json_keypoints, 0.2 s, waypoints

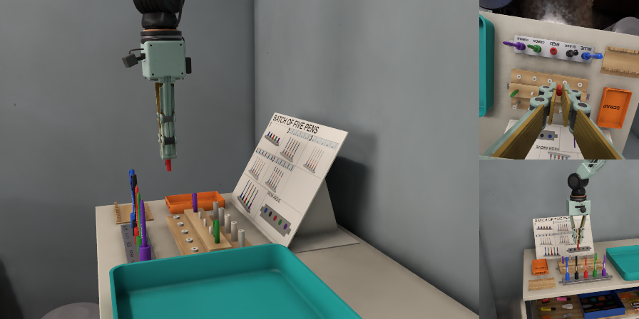R 604 -577 1024, 1 -1 -100, 100 1 1, 10. Camera -449 -431 1223, 94 -28 -21, -29 -96 -1
{"arm": {"points": [602.8, -575.2, 1144.4, 589.4, -577.0, 1024.3, 619.0, -576.6, 1024.6]}}

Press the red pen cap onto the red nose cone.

{"arm": {"points": [587.7, -532.7, 1144.1, 577.6, -532.3, 1024.1, 597.6, -532.0, 1024.1]}}
